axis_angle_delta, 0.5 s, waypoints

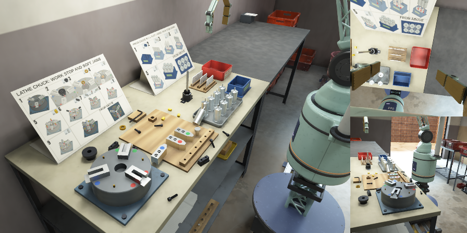R 666 -113 305, 0 0 -100, 0 -100 0, 176. Base. Camera 94 1133 701, 45 -67 -58, -83 -56 1

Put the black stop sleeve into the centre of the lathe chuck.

position: 0.0 0.0 -1.2; rotation: -0.97 -0.25 0.05 0.3
base: 0.0 0.0 0.0
